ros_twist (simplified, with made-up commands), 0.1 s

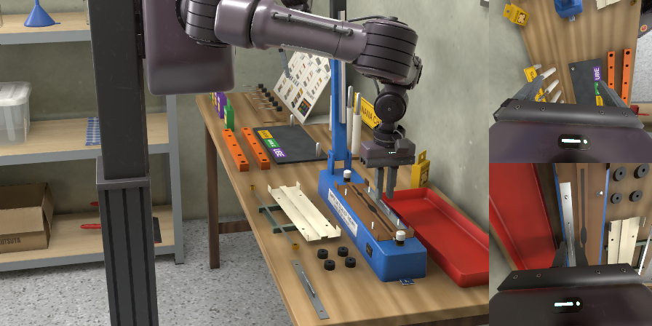R 461 -135 101, 0 0 -100, -100 1 0, 15. L 411 303 281, 19 -11 -98, -94 27 -22, 110. Base. Camera -105 -1372 726, 18 91 -38, 98 -20 -1

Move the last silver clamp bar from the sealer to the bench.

right_twist: {linear: {x: 0.000, y: -0.004, z: -0.056}, angular: {x: 0.00, y: 0.00, z: 0.00}}
right_gripper: {position: 0.015}
left_twist: {linear: {x: 0.000, y: 0.000, z: 0.000}, angular: {x: 0.00, y: 0.00, z: 0.00}}
left_gripper: {position: 0.110}
cmd_vel: {linear: {x: 0.000, y: 0.000}, angular: {z: 0.00}}
